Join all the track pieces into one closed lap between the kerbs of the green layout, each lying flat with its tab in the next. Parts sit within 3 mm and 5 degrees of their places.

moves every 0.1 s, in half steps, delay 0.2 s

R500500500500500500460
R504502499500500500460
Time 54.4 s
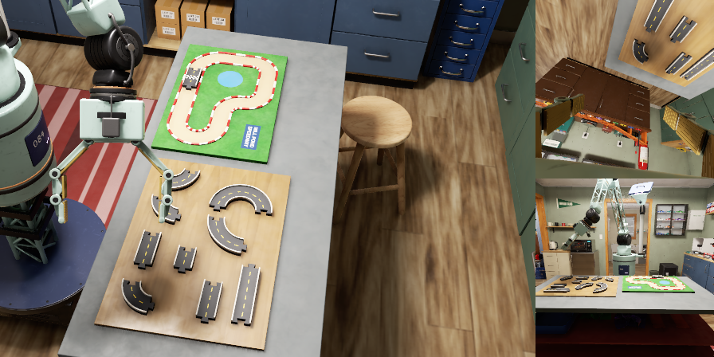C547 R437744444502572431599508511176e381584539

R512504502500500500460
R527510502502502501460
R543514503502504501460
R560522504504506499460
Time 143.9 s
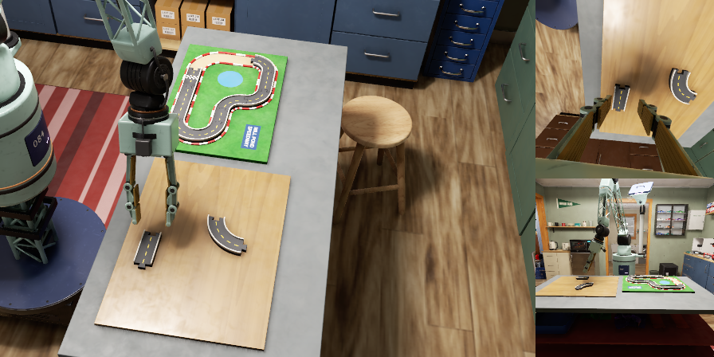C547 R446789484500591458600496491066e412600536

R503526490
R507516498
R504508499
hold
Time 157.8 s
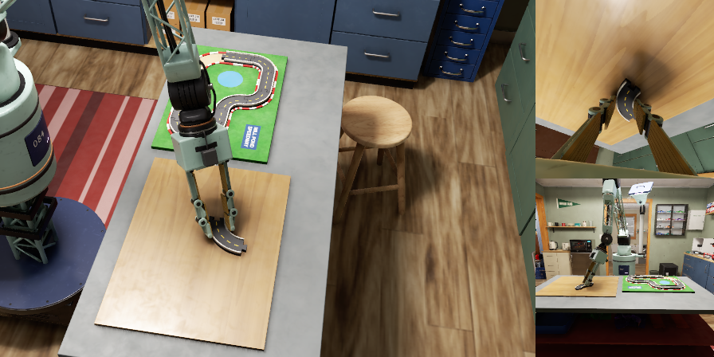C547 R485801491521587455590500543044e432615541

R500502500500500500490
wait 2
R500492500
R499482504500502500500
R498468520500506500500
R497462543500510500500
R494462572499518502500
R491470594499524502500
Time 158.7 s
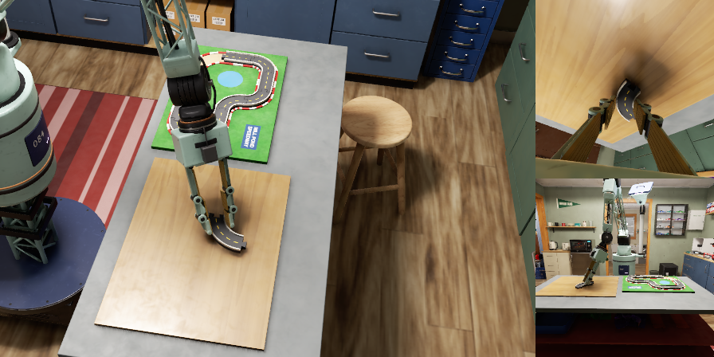C547 R485798493521587455591499542044e430613543

R489478606499528502500
R487482611499528502500
R489486614501530503500
R489488614501530503500
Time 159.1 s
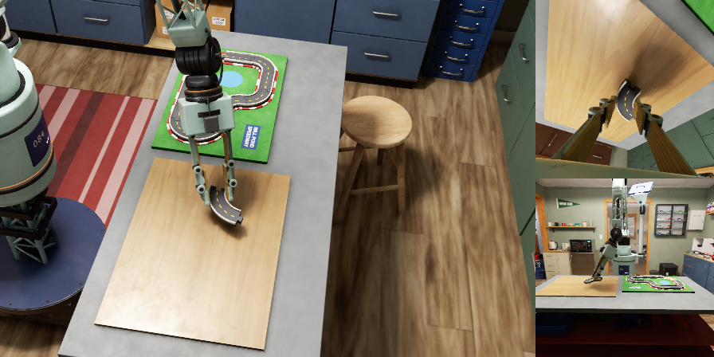C547 R483791510514587452596499527044e429608559

R489490614503530503500
R489492614504528501500
R489492612502530501500
R487494613502530501500
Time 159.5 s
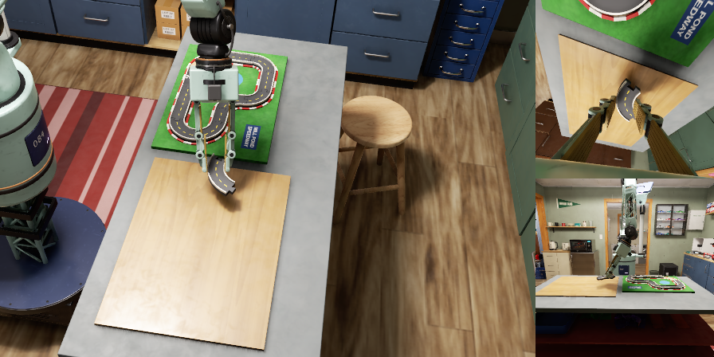C547 R481788534503586450600500506044e430607577

R489494614503530503500
R489494614503530503500
R489496614504530501500
R489496614502530501500
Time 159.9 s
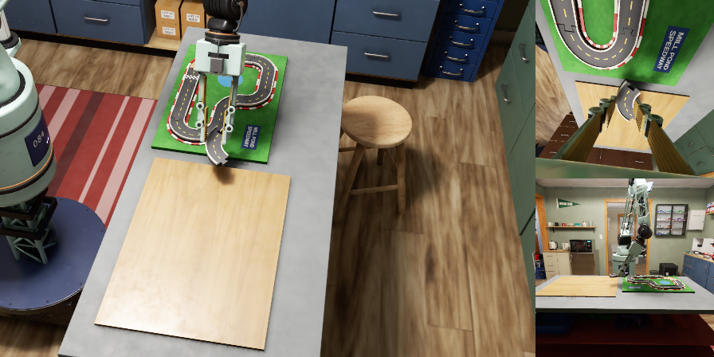C547 R479786558493586450599499485044e430608593

R489498614504530501500
R489498614504530501500
R489500612504530501500
R491500615504530501500
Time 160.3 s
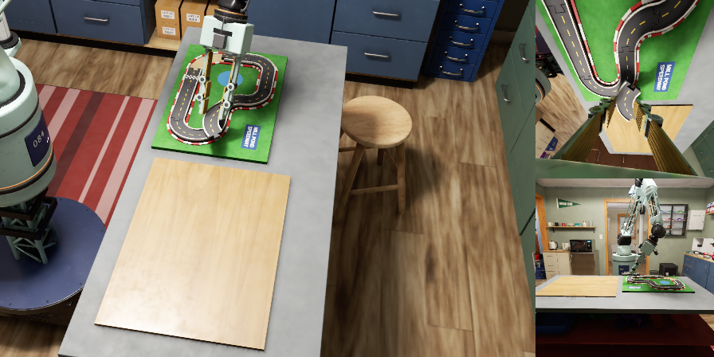C547 R476785582483586453594499465044e431611606

R491502615504530501500
R489502614504530501500
R489504614502530501500
R489504614504532501500
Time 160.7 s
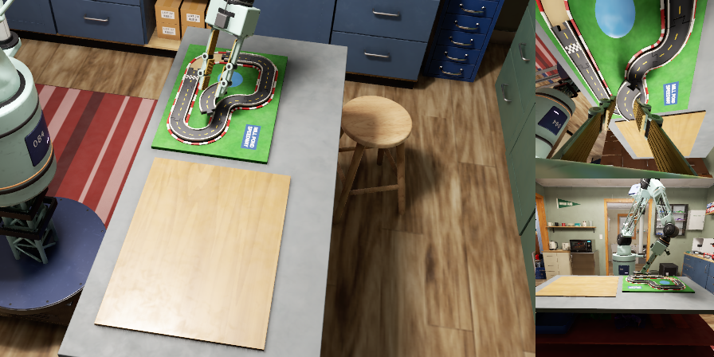C547 R474784606474587457584499446044e431615618

R489504614504532501500
R489506612504532501500
R489510614504530501500
R491512613504530501500
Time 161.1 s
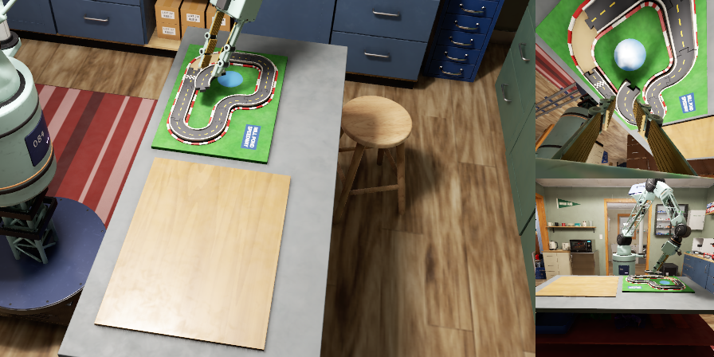C547 R472785630466587464571499429044e432620629

R490516610504530501500
R490520604504528501500
R492530584504524501500
R496536560504518501500
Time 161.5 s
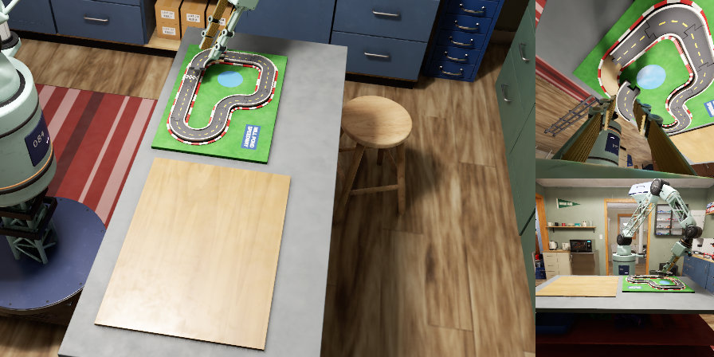C547 R469787653459587472555499416044e434627639

R498536531
R499528508503504499500
R501518498
R501512498
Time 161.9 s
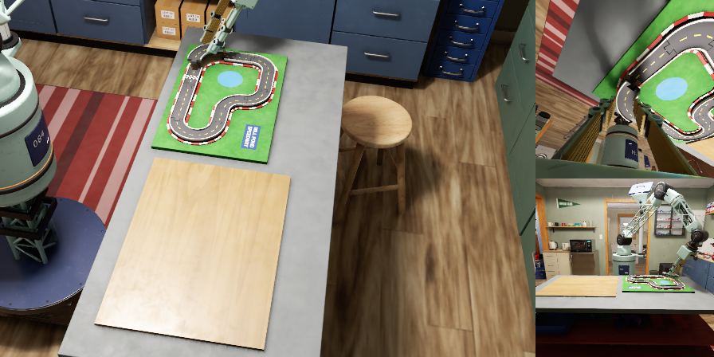C547 R468793667455586477544500410044e437634645

hold
hold
R500502500
hold
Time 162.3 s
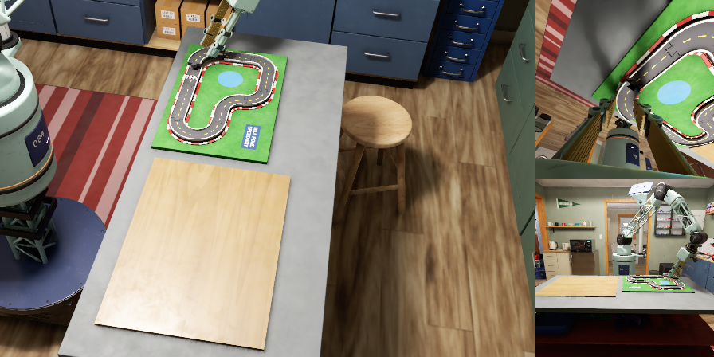C547 R468796667456587478544500410044e438635645

hold
hold
hold
R503500497
R504502493
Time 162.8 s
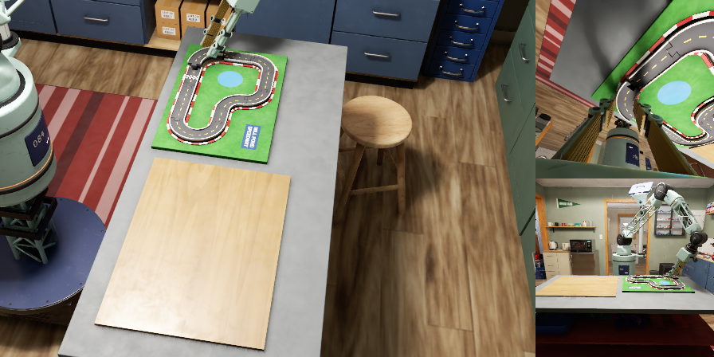C547 R468797667456587478544500410044e438635645

R504504493
R503506497
R501506498
R500508500
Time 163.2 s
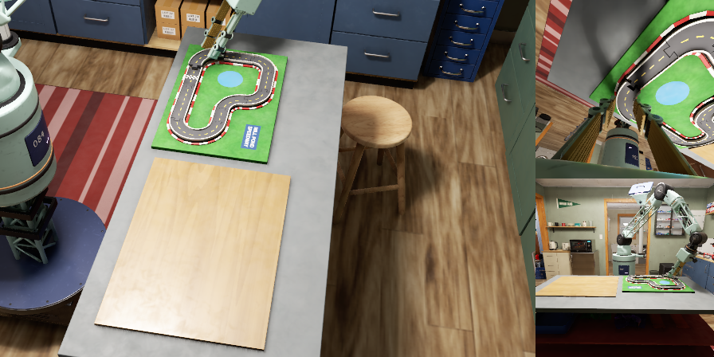C547 R469797666456587478544500410044e438635644

R500510500
R500512500
R500508500
R500506500500500500522
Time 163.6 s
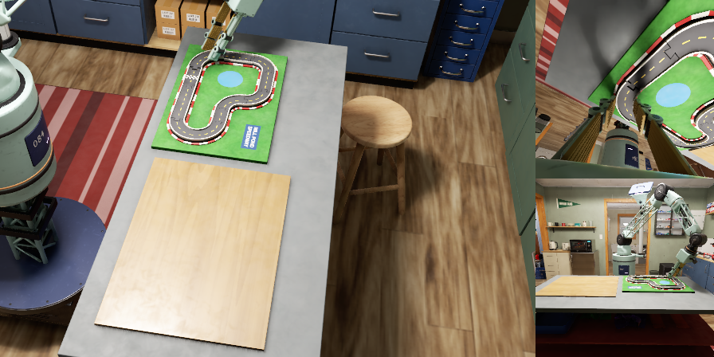C547 R469799666456587478544500410044e439636645

hold
R500504500
hold
hold
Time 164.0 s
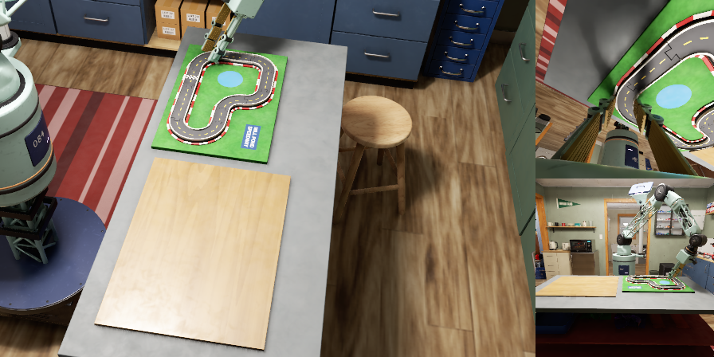C547 R469800666456587478544500410052e440637645

hold
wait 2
R500492500
R502484501
R505468504
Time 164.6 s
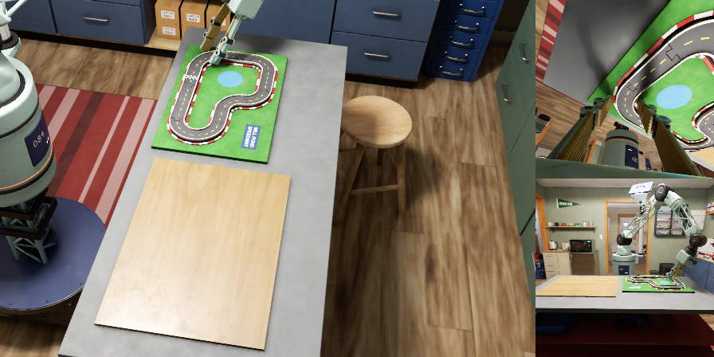C547 R469800666456587478544500410066e440638645

R511456506
R518440510
R525430512
R531426514
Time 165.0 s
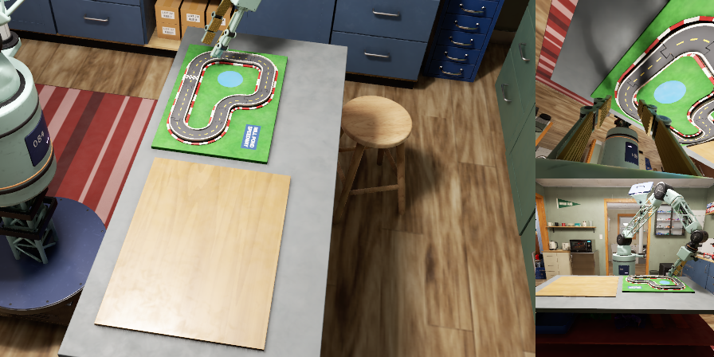C547 R470793666456587478544500410066e438634644

R533428515
R529440514
R522452511
R515468507
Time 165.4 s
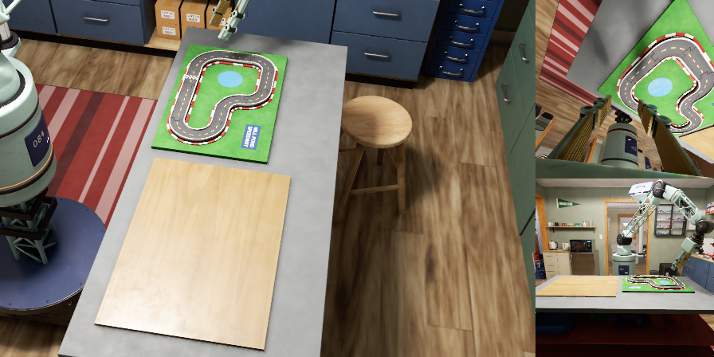C547 R477778669456587479544500410066e435629642

R511480506
hold
hold
hold
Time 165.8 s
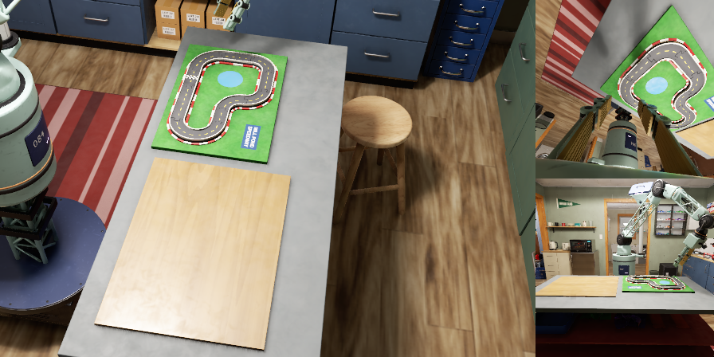C547 R480771671456587478544500410066e434628641

hold
hold
hold
hold
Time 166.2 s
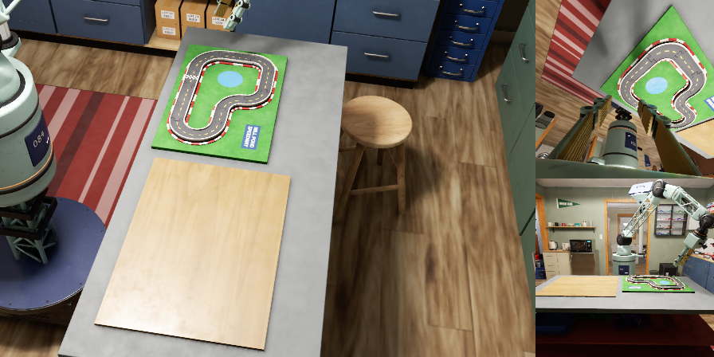C547 R480771671456587478544500410066e434629641

hold
hold
hold
hold
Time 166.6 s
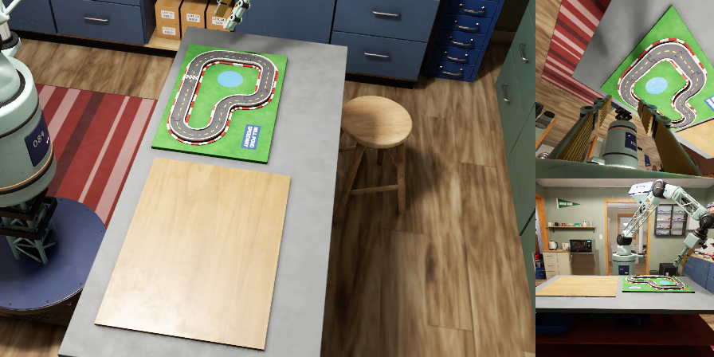C547 R480771671456587478544500410066e434629641

done
